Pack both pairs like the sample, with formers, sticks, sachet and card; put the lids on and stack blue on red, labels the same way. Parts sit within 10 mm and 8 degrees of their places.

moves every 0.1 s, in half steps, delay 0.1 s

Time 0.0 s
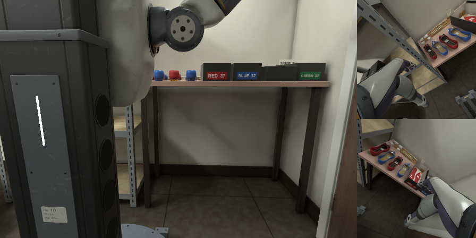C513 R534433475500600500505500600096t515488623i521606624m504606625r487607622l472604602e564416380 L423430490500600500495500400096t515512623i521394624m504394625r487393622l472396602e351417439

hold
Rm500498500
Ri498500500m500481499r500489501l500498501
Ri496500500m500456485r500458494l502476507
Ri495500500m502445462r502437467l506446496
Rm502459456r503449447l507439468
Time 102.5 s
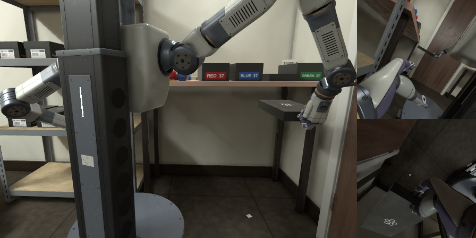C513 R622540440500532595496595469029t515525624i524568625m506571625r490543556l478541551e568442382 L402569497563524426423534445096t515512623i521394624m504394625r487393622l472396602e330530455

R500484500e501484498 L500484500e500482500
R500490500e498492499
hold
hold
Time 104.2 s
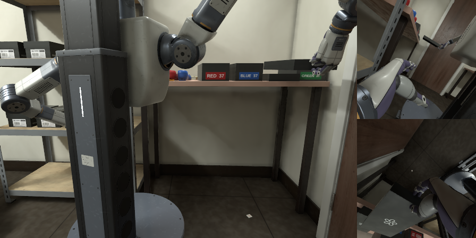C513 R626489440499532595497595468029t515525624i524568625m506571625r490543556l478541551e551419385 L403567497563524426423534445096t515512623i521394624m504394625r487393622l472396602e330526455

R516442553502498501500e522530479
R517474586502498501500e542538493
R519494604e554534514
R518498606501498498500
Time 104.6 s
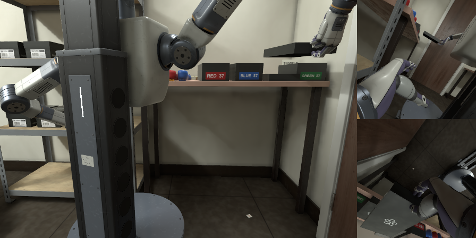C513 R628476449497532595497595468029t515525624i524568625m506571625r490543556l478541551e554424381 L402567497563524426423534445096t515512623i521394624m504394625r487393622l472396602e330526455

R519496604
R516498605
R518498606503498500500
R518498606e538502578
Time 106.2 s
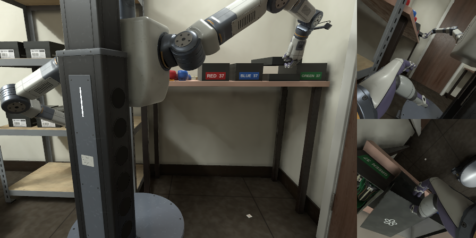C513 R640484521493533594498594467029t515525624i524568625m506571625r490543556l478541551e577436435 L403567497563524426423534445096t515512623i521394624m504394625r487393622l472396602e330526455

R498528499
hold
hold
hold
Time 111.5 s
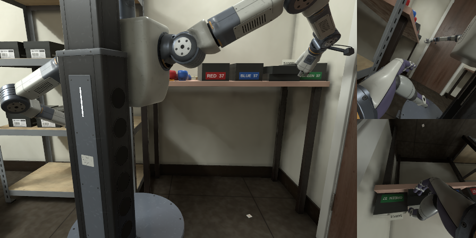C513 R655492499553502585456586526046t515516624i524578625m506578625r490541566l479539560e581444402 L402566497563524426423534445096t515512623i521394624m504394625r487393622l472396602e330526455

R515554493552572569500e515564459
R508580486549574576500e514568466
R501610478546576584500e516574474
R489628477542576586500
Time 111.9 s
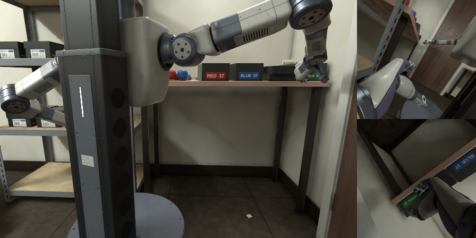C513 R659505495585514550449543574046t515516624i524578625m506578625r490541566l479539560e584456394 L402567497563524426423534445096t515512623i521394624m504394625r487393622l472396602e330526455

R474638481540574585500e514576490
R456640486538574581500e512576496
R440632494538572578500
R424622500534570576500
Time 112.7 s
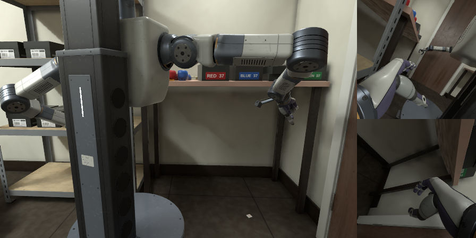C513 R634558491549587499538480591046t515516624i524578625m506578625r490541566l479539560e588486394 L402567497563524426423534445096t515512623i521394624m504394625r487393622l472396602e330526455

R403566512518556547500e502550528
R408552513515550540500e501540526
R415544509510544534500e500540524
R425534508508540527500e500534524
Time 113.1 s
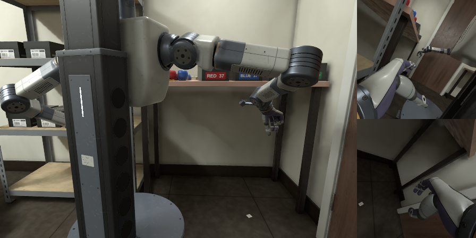C513 R613571494518598498573488567046t515516624i524578625m506578625r490541566l479539560e588497399 L402567497563524426423534445096t515512623i521394624m504394625r487393622l472396602e330526455

R434526507507534522500
R445518505504528518500
R459514503502520514500
R472510502501514508500
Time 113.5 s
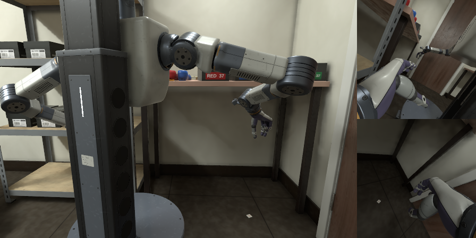C513 R600576495503600500587498548046t515516624i524578625m506578625r490541566l479539560e588503403 L402567497563524426423534445096t515512623i521394624m504394625r487393622l472396602e330526455

R484506501
R494502501500504503500
hold
R500498500500500500500
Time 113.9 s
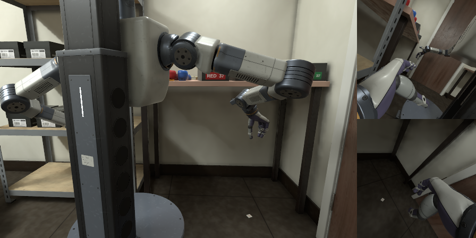C513 R597577495500600500590500544046t515516624i524578625m506578625r490541566l479539560e588505404 L402567497563524426423534445096t515512623i521394624m504394625r487393622l472396602e330526455

hold
R500500500
R500504500 L500502500
R500508500e503502502 L500506500e500508500
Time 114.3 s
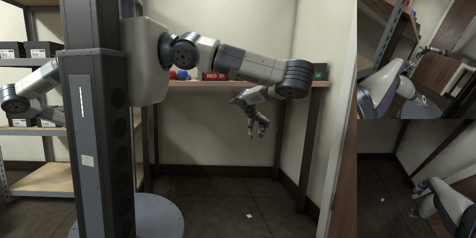C513 R597577495500600500590500544046t515516624i524578625m506578625r490541566l479539560e588505404 L402567497563524426423534445096t515512623i521394624m504394625r487393622l472396602e330526455

R500514500e502508501 L500514500e500516500
R500520500e502518501 L500522500e500522500
R500528500e500528500 L500528500e500528500
R500536500e500536500 L500536500e500536500
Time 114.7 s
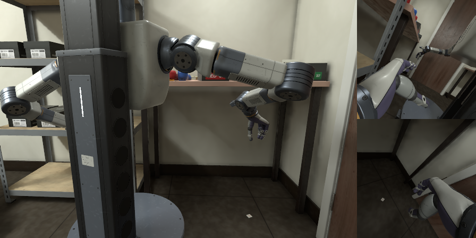C513 R597581495500600500590500544046t515516624i524578625m506578625r490541566l479539560e588507405 L402570497563524426423534445096t515512623i521394624m504394625r487393622l472396602e330529455

R500542500e500542500 L500542500e500542500
R500546500e500546500 L500548500e502546501
R500554500e499550502 L500554500e504550501
R502550501e499548502 L500550500e503548500
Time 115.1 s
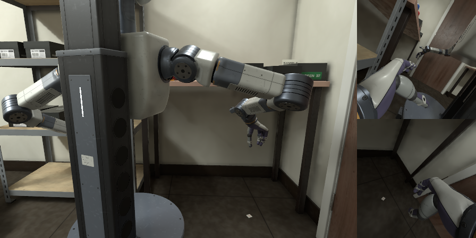C513 R597589495500600500590500544046t515516624i524578625m506578625r490541566l479539560e588515405 L402579497563524426423534445096t515512623i521394624m504394625r487393622l472396602e330537455

R500548500e500546500 L500548500e500546500
R500546500e500546500 L500546500e500546500
R500546500e500546500 L500546500e500546500
R500544500e500546500 L500544500e500544500
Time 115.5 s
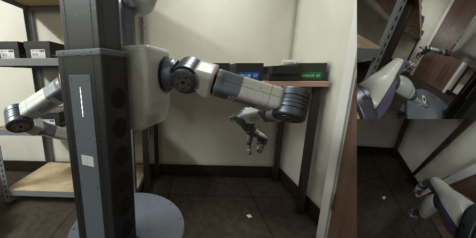C513 R597600495500600500590500544046t515516624i524578625m506578625r490541566l479539560e588525405 L402589497563524426423534445096t515512623i521394624m504394625r487393622l472396602e331547455

R500544500e500544500 L500544500e500544500
R500542500e500542500 L500542500e500542500
R500542500e500542500 L500542500e500542500
R500542500e500542500 L500542500e500542500
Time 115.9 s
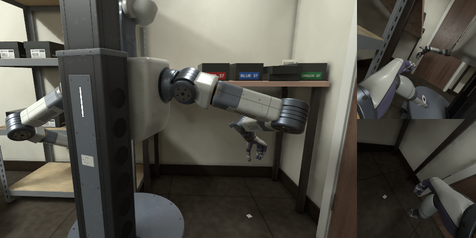C513 R597608495500600500590500544046t515516624i524578625m506578625r490541566l479539560e588534405 L403598497563524426423534445096t515512623i521394624m504394625r487393622l472396602e331556455

R500544500e500542500 L500544500e500542500
R500542500e500542500 L500544500e500542500
R500540500e500542500 L500540500e500542500
R500542500e500544500 L500542500e498542499
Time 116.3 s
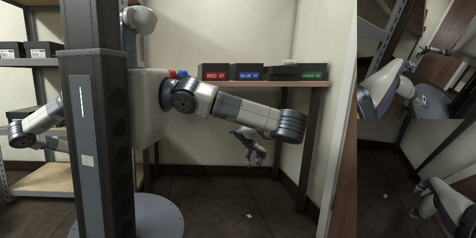C513 R597617495500600500590500544046t515516624i524578625m506578625r490541566l479539560e588542405 L402606497563524426423534445096t515512623i521394624m504394625r487393622l472396602e331564455

R500542500e500544500 L500542500e498542499
R500542500e500542500 L500542500e498542499
R500546500e500544500 L500544500e500544500
R500546500e500544500 L500544500e500544500
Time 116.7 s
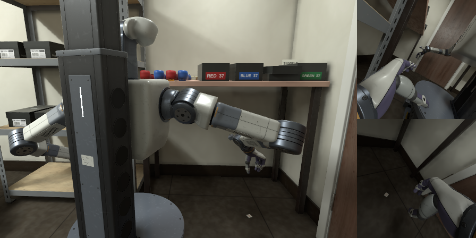C513 R597626495500600500590500544046t515516624i524578625m506578625r490541566l479539560e588551405 L402615497563524426423534445096t515512623i521394624m504394625r487393622l472396602e331573455

R500544500e500544500 L500544500e500544500
R500540500e500542500 L500542500e500544500
R500540500e500542500 L500542500e500544500
R500544500e500544500 L500546500e500544500
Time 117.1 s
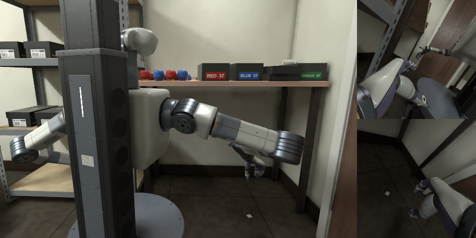C513 R597635495500600500590500544046t515516624i524578625m506578625r490541566l479539560e588560405 L402624497563524426423534445096t515512623i521394624m504394625r487393622l472396602e331582455

R500544500e500544500 L500544500e500544500
R500546500e500546500 L500544500e500544500
R500546500e500546500 L500546500e500546500
R500548500e500546500 L500548500e500546500
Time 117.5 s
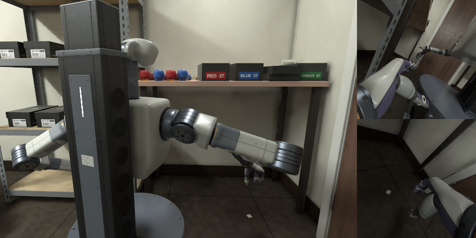C513 R597644495500600500590500544046t515516624i524578625m506578625r490541566l479539560e588569405 L402633497563524426423534445096t515512623i521394624m504394625r487393622l472396602e331591455

R500544500e500544500 L500544500e500544500
R500542500e500544500 L500542500e500542500
R500542500e500544500 L500542500e500542500
R500542500e500542500 L500542500e500542500
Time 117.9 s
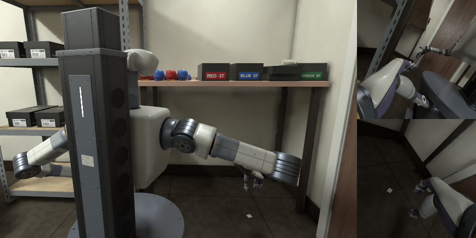C513 R597653495500600500590500544046t515516624i524578625m506578625r490541566l479539560e588578405 L403642497563524426423534445096t515512623i521394624m504394625r487393622l472396602e331600455

R500542500e500542500 L500542500e500542500
R500542500e500542500 L500542500e500542500
R500542500e500542500 L500542500e500542500
R500542500e500542500 L500542500e500542500
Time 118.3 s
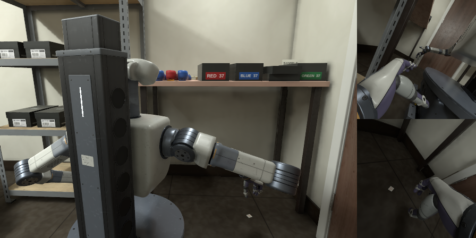C513 R597661495500600500590500544046t515516624i524578625m506578625r490541566l479539560e588587405 L402650497563524426423534445096t515512623i521394624m504394625r487393622l472396602e331608455

R500540500e500542500 L500540500e498542499
R500538500e500542500 L500540500e498542499
R500536500e501540498 L500536500e497540498
R500530500e503534500 L500530500e496532499
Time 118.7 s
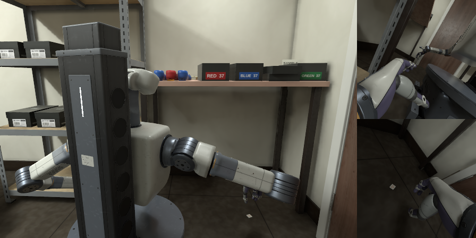C513 R597669495500600500590500544046t515516624i524578625m506578625r490541566l479539560e588595405 L402659497563524426423534445096t515512623i521394624m504394625r487393622l472396602e331617455

R500522500e500524500 L500520500e497524500
R500514500e500516500 L500514500e500514500
R500508500 L500508500
hold
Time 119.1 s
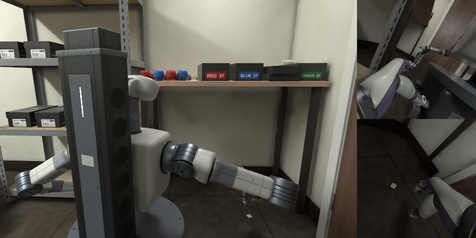C513 R597673495500600500590500544046t515516624i524578625m506578625r490541566l479539560e588601405 L402662497563524426423534445096t515512623i521394624m504394625r487393622l472396602e330622455

hold
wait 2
Rt500495501i499506501m499492497
Rt500485501i496516501m499475482
Rt500477500i493522500m499471466
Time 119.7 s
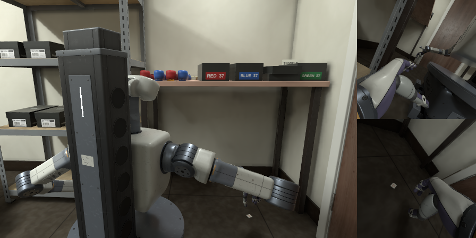C513 R597673495500600500590500544048t515513625i523581626m506573623r490541566l479539560e588601405 L402663497563524426423534445096t515512623i521394624m504394625r487393622l472396602e330622455

Rt500477498i494521497m501477456
Ri495512497m501489471
Rm501496488
Rm500499494
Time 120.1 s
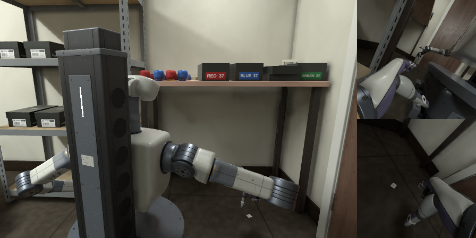C513 R597673495500600500590500544070t515489623i516603625m506543579r490541566l479539560e588601405 L402663497563524426423534445096t515512623i521394624m504394625r487393622l472396602e330622455

hold
R502504504t500509501i500490501
R505514511t500511501i500489501
R508522520500502500500t500514500i500487500
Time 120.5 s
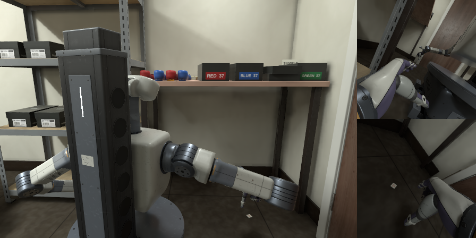C513 R597674496500600500590500544063t515493624i515599625m506543574r490541566l479539560e588601405 L402663497563524426423534445096t515512623i521394624m504394625r487393622l472396602e330622455

R510528524t500511496i500487490
R512530528500502500500t500512490i500486484
R514534529500502500500t501512483i501489484
R512534531500502500500t501510486i501490491
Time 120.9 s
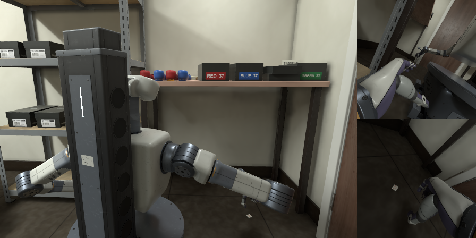C513 R599679501500600500590500543037t515510618i515580613m506543574r490541566l479539560e587607409 L402663497563524426423534445096t515512623i521394624m504394625r487393622l472396602e330622455

R512534531500502500500t501511491i501497497
R512534531500504500500t500503498i501495500
R512534531t500505499
R512534531t500502499i501496499l500500499
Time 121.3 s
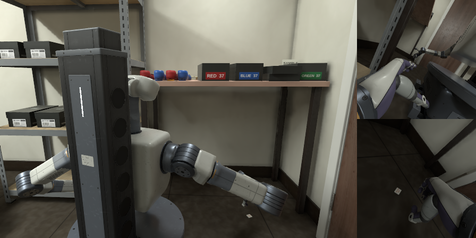C513 R602686507499600500591501541024t517520607i517573608m506543574r490541566l479539560e585614415 L402663497563524426423534445096t515512623i521394624m504394625r487393622l472396602e330622455

R514534532501502498500t500501500i500499500l500501500
R514534532501504498500t500502500i500496499l500500499
R512534531t500499500i499501500l500500501
R512534531500502500500t500501500
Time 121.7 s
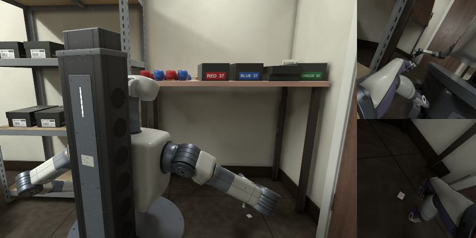C513 R605693513500600500592500539019t516522606i517570607m506543574r490541566l479539559e582620422 L402663497563524426423534445096t515512623i521394624m504394625r487393622l472396602e330622455

R514534529500502500500
R511534525
R510536524500502500500
R507534517e489512529
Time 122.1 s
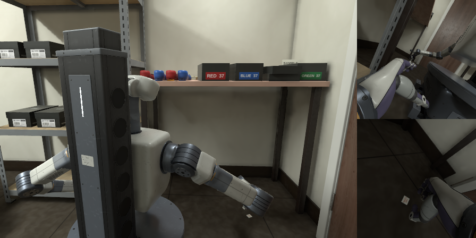C513 R607700519499600500592501539020t516523606i517572607m506543574r490541566l479539560e578625429 L402663497563524426423534445096t515512623i521394624m504394625r487393622l472396602e330622455

R505530511l500500499
R502526504
R500522503
R500518500
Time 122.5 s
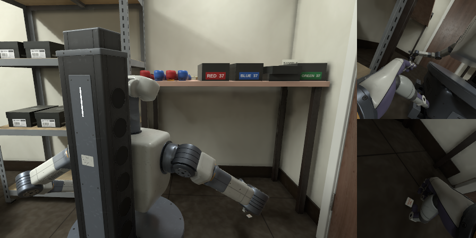C513 R608706521499600500593501538020t516523606i517572607m506543574r490541566l478539559e576627434 L403663497563524426423534445096t515512623i521394624m504394625r487393622l472396602e330622455

R500510500
hold
hold
R500522497
R500542497
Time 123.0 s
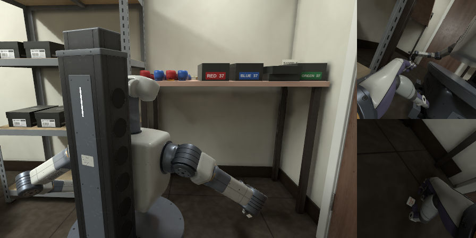C513 R608708521499600500593501538020t516523606i517572607m506543574r490541566l478539559e575628435 L402663497563524426423534445096t515512623i521394624m504394625r487393622l472396602e330622455

R500550497
R500536500
R500518500
hold
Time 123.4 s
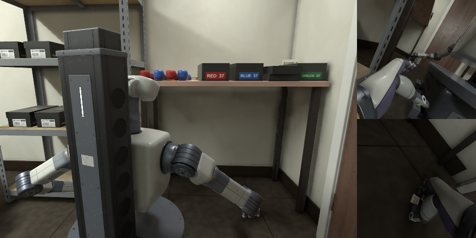C513 R608716521499600500593501538020t516523606i517572607m506543574r490541566l478539559e572632437 L402663497563524426423534445096t515512623i521394624m504394625r487393622l472396602e330622455

Ri500500501
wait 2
Rt501505500i500496501
hold
R498504499500500500500i501496501
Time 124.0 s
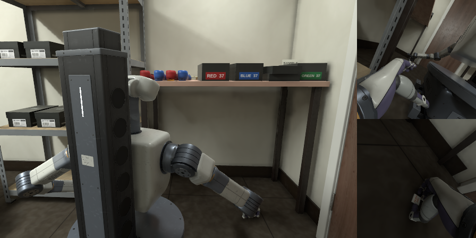C513 R608716521500600500593500538017t517525606i517571607m506543574r490541566l478539559e572632437 L402663497563524426423534445096t515512623i521394624m504394625r487393622l472396602e330622455

R498504499i500495500
Rt500501500
Rt500497500i501495500
Ri500498500
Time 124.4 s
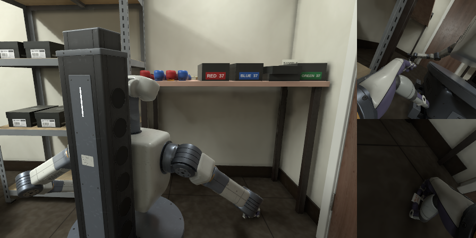C513 R608716521500600500593500538012t517528606i517567607m506543574r490541566l478539559e572632437 L402663497563524426423534445096t515512623i521394624m504394625r487393622l472396602e330622455

Rt500501499
Rt500504499i500497499m500500497r500500497l501500497
hold
R498492499t500503499m500500497r500500497
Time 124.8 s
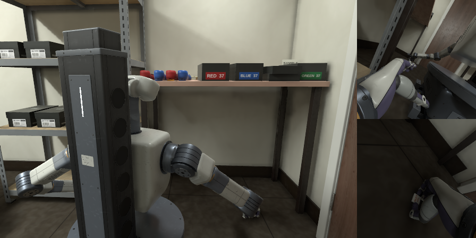C513 R608716521500600500593500538012t517527606i518565607m506543572r490541564l479539558e572632437 L402663497563524426423534445096t515512623i521394624m504394625r487393622l472396602e330622455

R498470499i500496499m500500497r500500497l500500498
R501444496t500503499m500500497l500500498
R495426489500498500500i501496499m500500497r500500497l500501498
R487420474500494500500t500503499m501500497r500500497l501501498e539456449
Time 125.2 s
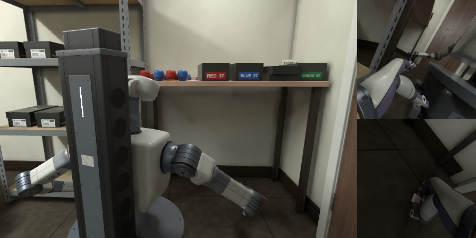C513 R608709520500600500593500538011t517528606i518565607m506543569r490540561l479539555e574630435 L402663497563524426423534445096t515512623i521394624m504394625r487393622l472396602e330622455

R478414458500492500500r500501498
R475412445500490500500m500501498r500501498l500501498
R473412444499490502500
R473412444499490502500
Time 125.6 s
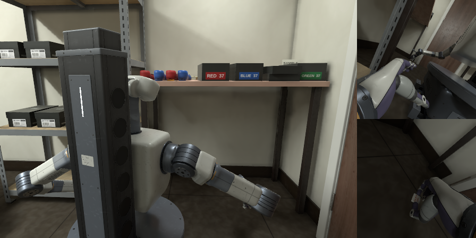C513 R603692512501600500590499543011t517529606i518565608m507544566r490541558l479541553e582620422 L402663497563524426423534445096t515512623i521394624m504394625r487393622l472396602e330622455

R473412444499490502500m500501499r499501499
R474412443500490500500
R473412444499490502500
R475420448499490502500
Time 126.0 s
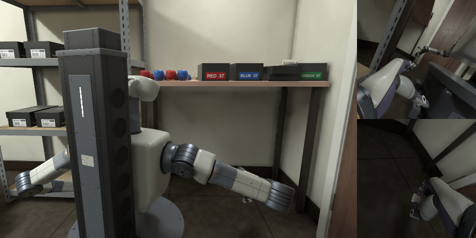C513 R598674500501600500587499549011t517529606i518565608m506545565r490542557l478541552e587607409 L402663497563524426423534445096t515512623i521394624m504394625r487393622l472396602e330622455

R480436459499492502500
R486458471
R492478487
hold
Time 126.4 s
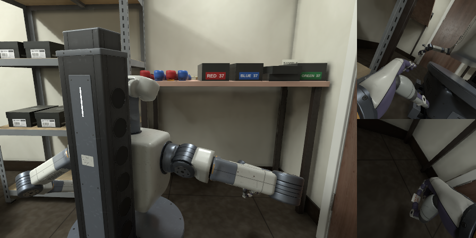C513 R594663493500600500585500553011t517529606i518565608m506545565r490542557l478541552e589593400 L402663497563524426423534445096t515512623i521394624m504394625r487393622l472396602e330622455

hold
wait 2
R500498500 L500496500
R500492500e500486500 L500490500e500490500
R500482500e500476500 L500484500e500482500
